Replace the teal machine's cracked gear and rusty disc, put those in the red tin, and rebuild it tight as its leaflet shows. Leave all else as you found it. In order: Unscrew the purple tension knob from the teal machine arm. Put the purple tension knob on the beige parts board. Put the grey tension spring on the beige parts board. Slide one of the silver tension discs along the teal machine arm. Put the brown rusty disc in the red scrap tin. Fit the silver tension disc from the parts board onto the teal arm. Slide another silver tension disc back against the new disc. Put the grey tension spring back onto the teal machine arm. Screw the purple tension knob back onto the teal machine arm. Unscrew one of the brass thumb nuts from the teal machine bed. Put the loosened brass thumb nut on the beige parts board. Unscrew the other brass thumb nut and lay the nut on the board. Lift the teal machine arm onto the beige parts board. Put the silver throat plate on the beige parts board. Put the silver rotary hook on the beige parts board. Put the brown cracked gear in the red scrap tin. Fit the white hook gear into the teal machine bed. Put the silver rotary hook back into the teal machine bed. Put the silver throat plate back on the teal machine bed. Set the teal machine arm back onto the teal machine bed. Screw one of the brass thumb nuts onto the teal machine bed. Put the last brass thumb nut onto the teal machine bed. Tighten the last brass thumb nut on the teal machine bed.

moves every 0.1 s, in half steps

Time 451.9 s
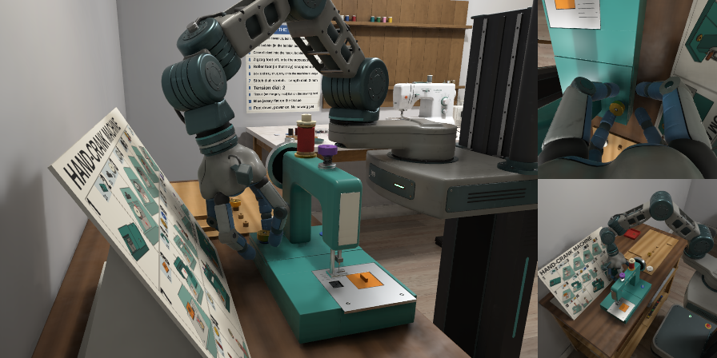C515 R494566406533594506414527543044t500469657i532500657m500532657r457500660e510467449

R476500518r517500495e491504518
R475498539r519500494e493498535
R491498539r516500495e500494534
R512500527r501500500
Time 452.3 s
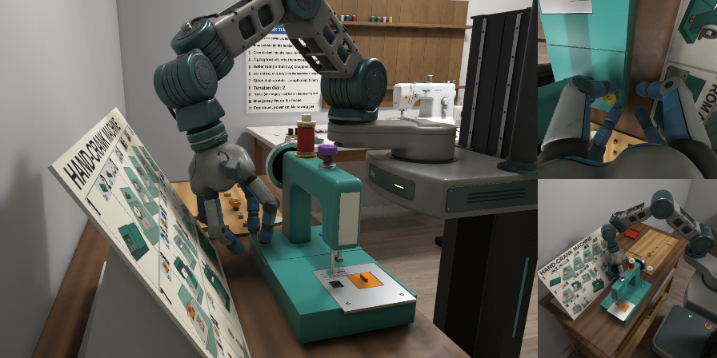C515 R490566410532595505414527542049t500464658i532500657m500532657r474500655e509468453

R526500525r495500502
R525500521t500506499r493500503
R521500490t500507498r495500502
R519500460t500507498
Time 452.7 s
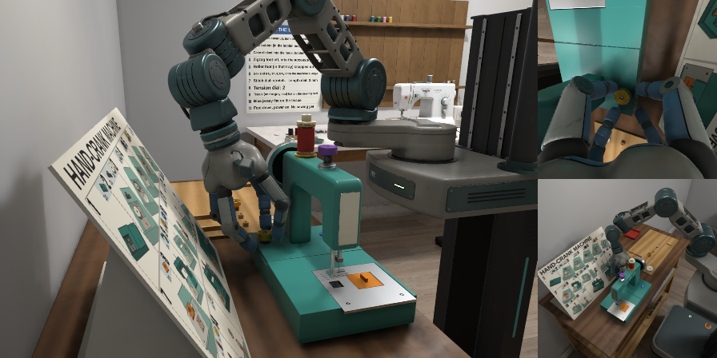C515 R495566412532594505414527543046t500467658i532500657m500532657r469500657e511465455

R505500459t500504499
R489500478t500499500
R476500487t500498501
R472500492r508500498
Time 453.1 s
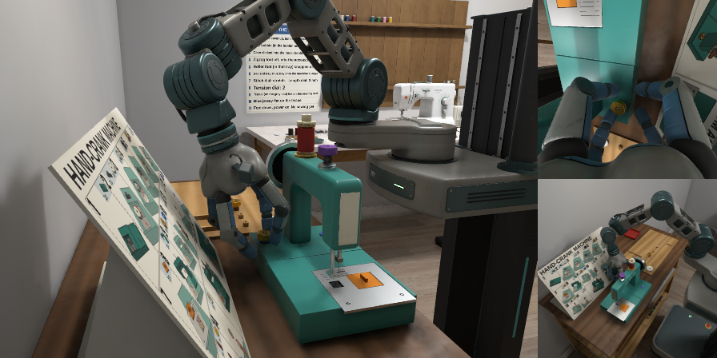C515 R494566407533594506414527543044t500469657i532500657m500532657r459500660e510468450

R470500515r512500497
R475500539t500499500r515500496
R495500541r511500497
R516500525r501500499
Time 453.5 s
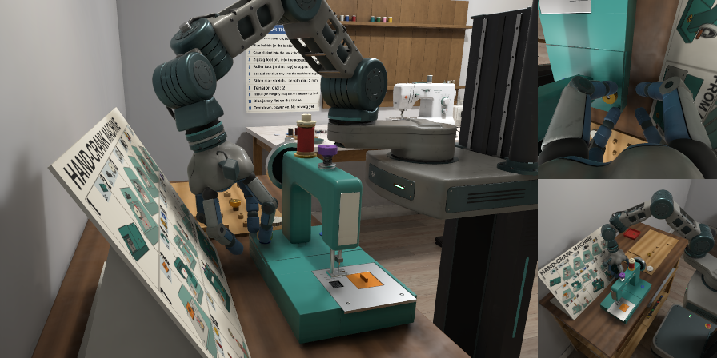C515 R490566410532595504414527542049t500464658i532500657m500532657r471500657e509467453

R526502525t500504499r497500501
R524500519t500507498
R522500489t500508498
R520500462t500508498
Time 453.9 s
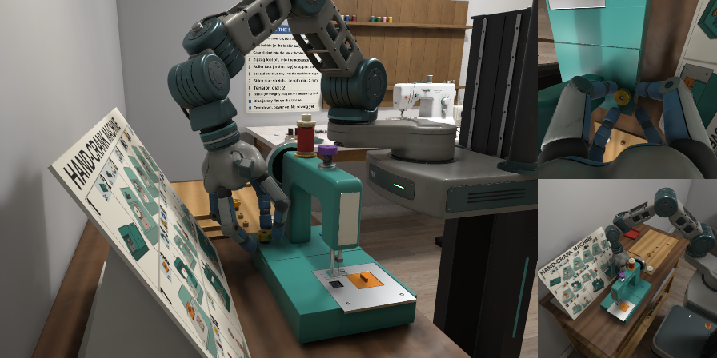C515 R496566412532594505414527543046t500467657i532500657m500532657r469500657e511465454

R505500459t500504499
R488500476t500499500
R476500487t500497501
R472500492r508500498
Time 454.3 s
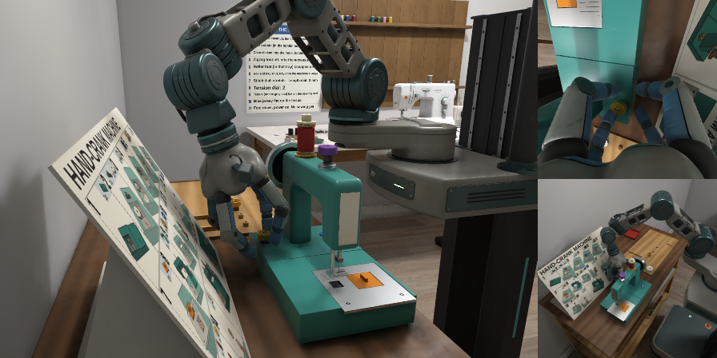C515 R494566406533594506414527542043t500470657i532500657m500532657r459500660e510467450

R470500515r512500497
R474500538r515500496
R494500539e501494536
R515498527r501500499
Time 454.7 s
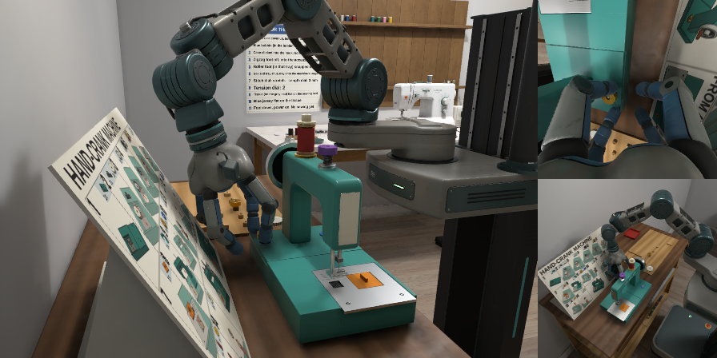C515 R490566410532595505414527542049t500464658i532500657m500532657r471500656e509467453

R528500526t500504499r497500501
R525500521t500507498
R522500489t500508498
R519500460t500507498
